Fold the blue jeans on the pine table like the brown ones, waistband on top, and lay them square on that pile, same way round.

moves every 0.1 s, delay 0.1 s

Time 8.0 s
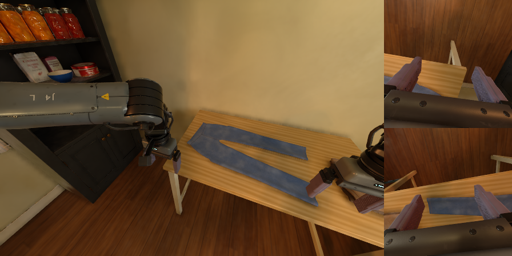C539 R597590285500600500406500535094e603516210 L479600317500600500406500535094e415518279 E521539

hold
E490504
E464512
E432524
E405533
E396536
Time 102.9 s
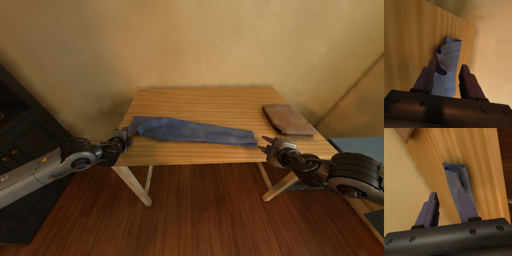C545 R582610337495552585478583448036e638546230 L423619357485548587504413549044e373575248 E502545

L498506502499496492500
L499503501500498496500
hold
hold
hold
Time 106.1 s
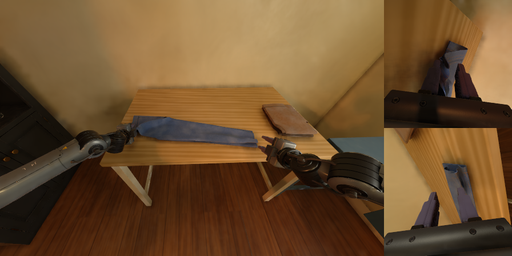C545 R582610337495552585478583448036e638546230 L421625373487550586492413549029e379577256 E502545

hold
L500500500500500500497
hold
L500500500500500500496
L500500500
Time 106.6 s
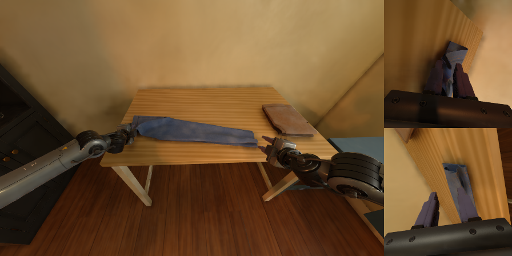C545 R582610337495552585478583448036e638546230 L421625373487550586492413549018e379577256 E502545

L500500500500500500496
hold
L500500500500500500496
hold
L500500500500500500497
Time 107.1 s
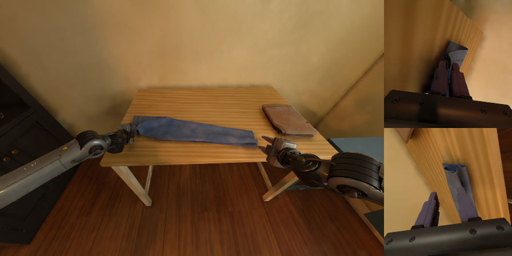C545 R582610337495552585478583448036e638546230 L421625373487550586492413549010e379577256 E502545

hold
hold
hold
L500501500500500500497
hold
hold
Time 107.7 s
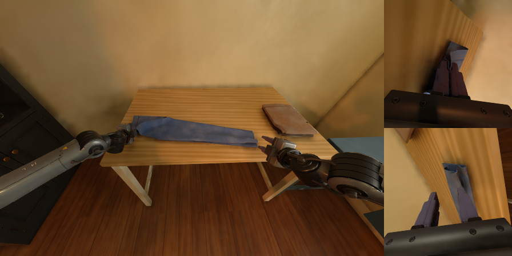C545 R582610337495552585478583448036e638546230 L421626373487550586492413550007e379578256 E502545

hold
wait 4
L498493502498502500500
L496486503496503499500
L495483505495504499500
L495484506495504500500
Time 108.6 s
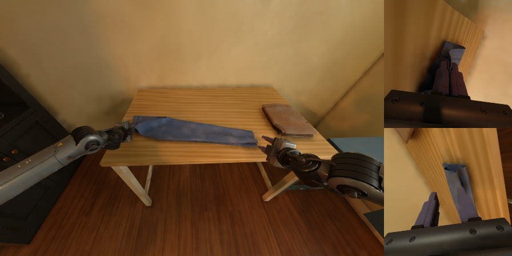C545 R582610337495552585478583448036e638546230 L420621374491554584494416554007e379575256 E502545

L495486506495504500500
L496487506494504499500
L496488507494504499500e506488506
L495488509495503500500
L494489510495503500500
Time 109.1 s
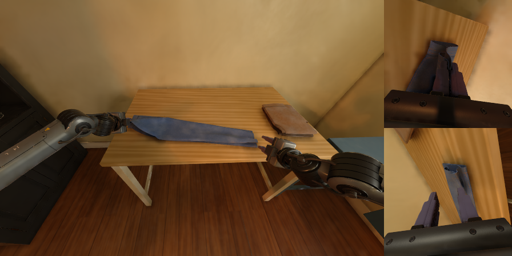C545 R582610337495552585478583448036e638546230 L417614378497562578498422562007e381570258 E502545

L496490510495504500500
L495490512495504500500
L495490514495503500500
L495491515495503500500
L495492516495504501500
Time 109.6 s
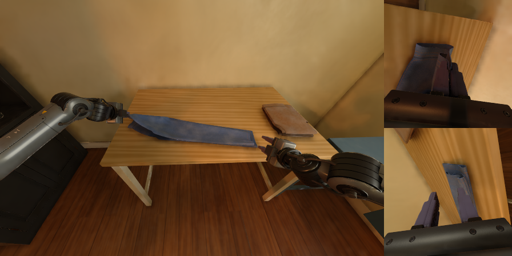C545 R582610337495552585478583448036e638546230 L415609385502569572502428569007e389565265 E502545

L495493517494503501500
L496493516495503500500
L498495510497502500500
L498499503
hold
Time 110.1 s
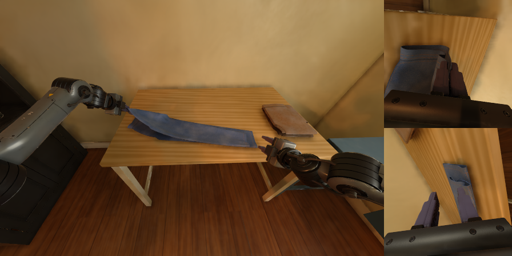C545 R582610337495552585478583448036e638546230 L413606391505575566506433574007e400561272 E502545

hold
hold
L500505499503500500500
L500511498505500500500
L499514496505500500500
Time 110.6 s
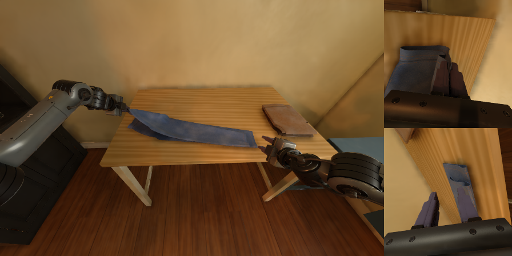C545 R582610337495552585478583448036e638546230 L413609391505572569506431572007e396564270 E502545

L500513496506500499500
L500513496506500499500
L500513495506500499500
L500513495506500499500
L500513495505500500500
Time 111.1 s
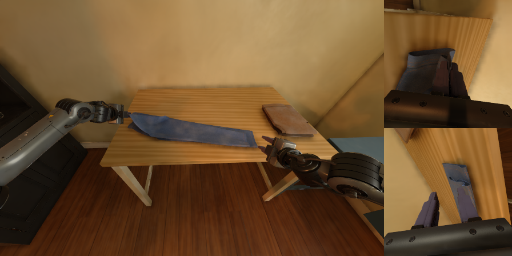C545 R582610337495552585478583448036e638546230 L413616388506564577504423564007e387571263 E502545

L500513496505500500500
L500513495505500499500
L501512494505501499500
L501512494505501500500
L500513494505500500500
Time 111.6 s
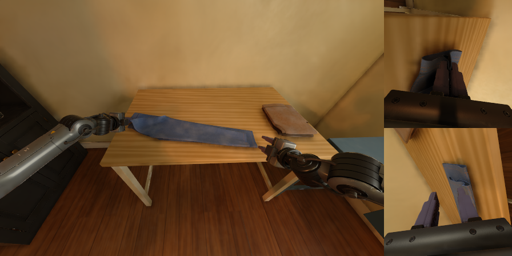C545 R582610337495552585478583448036e638546230 L413623385506557582504418556007e381577258 E502545

L501511494504500499500
L501507496
L500502499501500500500
hold
hold
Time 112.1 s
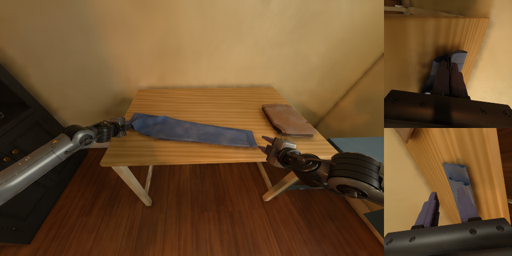C545 R582610337495552585478583448036e638546230 L413626384507553584504415553007e379579256 E502545

R499501502499497498500e501505500 Le501496499
R498501504497493495503e502508501
R498501506496490493500e502509502
R498502507495488491500e500506504
R497503507494487491500e498503506
